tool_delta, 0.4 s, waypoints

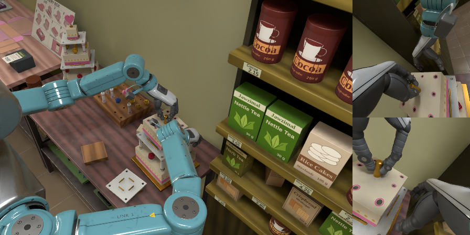R 51 817 717, -16 96 21, 81 1 58, 78, tips 15 0 124, 21 93 125, 4 93 125. L -14 746 796, 0 100 0, -100 0 9, 3, tips 15 -37 124, 26 -56 126, 5 -54 125. Base. Camera 1007, 2 68 73, 100 -3 0

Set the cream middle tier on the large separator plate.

R500500500500500500501t500500500i500500500m500499500 L499501505502502498497t503481493i496513495m500506497 B500500500
